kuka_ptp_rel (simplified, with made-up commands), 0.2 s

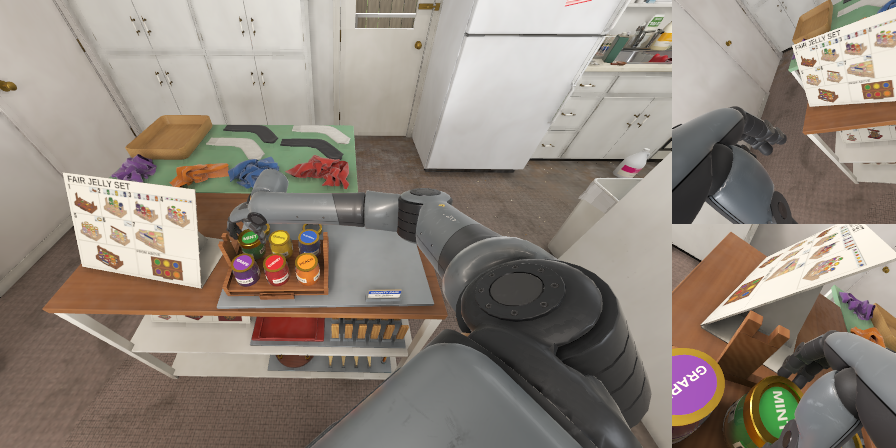R joints 50 44 -59 84 59 -47 11, 674 -119 120, 0 -1 -100, 80 61 -1, 70, tips 16 3 124, 27 90 125, 6 90 125, -13 40 66. L joints -3 65 43 133 77 -103 25, 416 420 445, 0 0 -100, -100 0 0, 96, tips 17 13 122, 29 -106 123, 6 -107 125, -18 -107 121. Torso joints 737. Base. Head -35 46. Camera 116 -46 693, 57 -39 -72, -57 -82 0

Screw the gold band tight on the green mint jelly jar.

R: PTP_REL {A1 0.11, A2 0.12, A3 0.15, A4 -0.25, A5 1.20, A6 0.06, A7 -1.53}
R: GRIP(70.4)
L: PTP_REL {A1 0.03, A2 0.04, A3 0.00, A4 0.15, A5 0.04, A6 -0.06, A7 0.16}
